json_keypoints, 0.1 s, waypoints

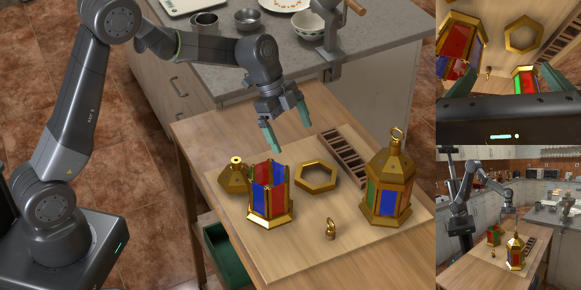R 532 359 986, 40 -17 -90, 39 92 0, 110. Base. Camera 811 -728 1976, -30 68 -67, 94 33 -8
{"arm": {"points": [483.3, 379.2, 1093.9, 506.6, 298.7, 986.2, 556.9, 418.4, 985.9]}, "base": [0.0, 0.0, 0.000]}

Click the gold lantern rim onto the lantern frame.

{"arm": {"points": [507.7, 409.3, 1026.8, 530.2, 329.0, 918.7, 581.8, 448.3, 919.0]}, "base": [0.1, -1.1, 0.000]}
